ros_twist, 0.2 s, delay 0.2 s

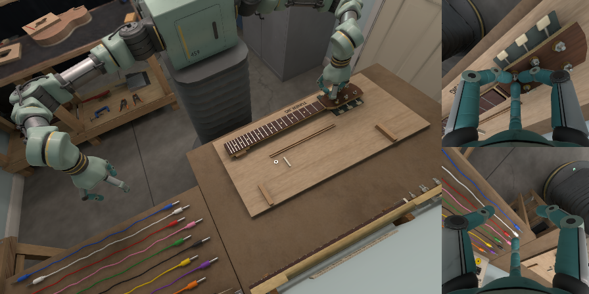R 420 -483 165, 0 0 -100, -36 93 0, 80, tips 0 -48 147, 42 24 147, -42 24 147. L 388 394 58, 2 5 -100, 11 99 5, 12, tips 0 14 132, 12 -8 132, -12 -7 132. Base. Camera 825 -177 739, -53 9 -84, 41 90 -16

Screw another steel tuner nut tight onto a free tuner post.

right_twist: {linear: {x: 0.000, y: 0.000, z: 0.000}, angular: {x: 0.00, y: 0.00, z: 0.00}}
right_gripper: {position: 0.080}
right_thumb: {thumb_x: 0.000, thumb_y: 0.000, thumb_z: 0.000}
right_index: {index_x: 0.000, index_y: 0.000, index_z: 0.000}
right_middle: {middle_x: 0.000, middle_y: 0.000, middle_z: 0.000}
left_twist: {linear: {x: -0.001, y: -0.003, z: -0.017}, angular: {x: -0.01, y: -0.02, z: 0.66}}
left_gripper: {position: 0.011}
left_thumb: {thumb_x: 0.000, thumb_y: -0.008, thumb_z: 0.000}
left_index: {index_x: -0.007, index_y: 0.003, index_z: -0.001}
left_middle: {middle_x: 0.008, middle_y: 0.005, middle_z: 0.000}
cmd_vel: {linear: {x: 0.000, y: 0.000}, angular: {z: 0.00}}
